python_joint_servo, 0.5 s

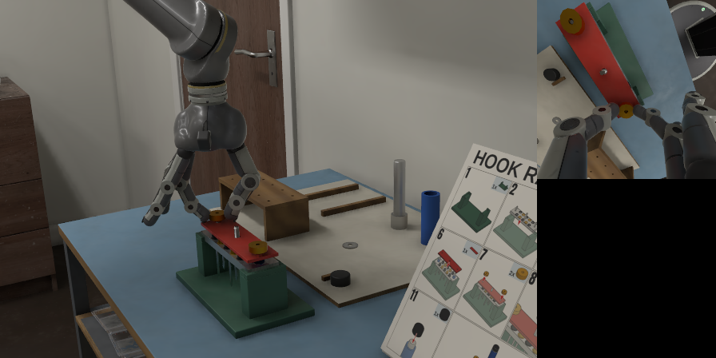R joints -43 53 -71 122 45 67 133, 493 -106 126, 0 0 -100, -81 59 0, 21, tips 0 -24 175, 30 103 173, 0 20 178, -30 94 176. Torso joints 772. Base. Camera -24 -1138 540, 49 82 -31, 85 -53 -5
arm.servo_j([-0.749, 0.920, -1.238, 2.133, 0.788, 1.168, 2.321])
arm.gripper.move(0.021)
arm.move_thumb(0.000, -0.024, 0.175)
arm.move_index(0.030, 0.103, 0.173)
arm.move_middle(0.000, 0.020, 0.178)
arm.move_ring(-0.030, 0.094, 0.176)
torso.move(0.772)
base.move(0.000, 0.000, 0.000)

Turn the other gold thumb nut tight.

arm.servo_j([-0.750, 0.918, -1.237, 2.133, 0.787, 1.167, 2.317])
arm.gripper.move(0.028)
arm.move_thumb(0.000, -0.028, 0.176)
arm.move_index(0.030, 0.104, 0.173)
arm.move_middle(0.000, 0.024, 0.178)
